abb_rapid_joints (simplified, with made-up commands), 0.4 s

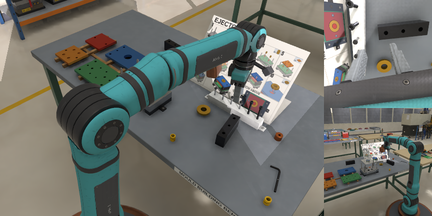R joints -11 0 96 -5 84 -110, 650 97 144, 0 -8 -100, -85 -52 4, 43. Base. Camera 25 -404 793, 38 62 -69, 86 -51 1
MoveAbsJ [-11.1,0.2,96.1,-4.5,84.4,-110.0], v10, fine, tool0;
g_MoveTo 43.0;
Set_base [0.0,0.0,0.0];

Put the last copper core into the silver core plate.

MoveAbsJ [0.0,5.1,91.4,-1.6,83.0,-140.4], v300, fine, tool0;
Set_base [0.1,0.1,0.0];
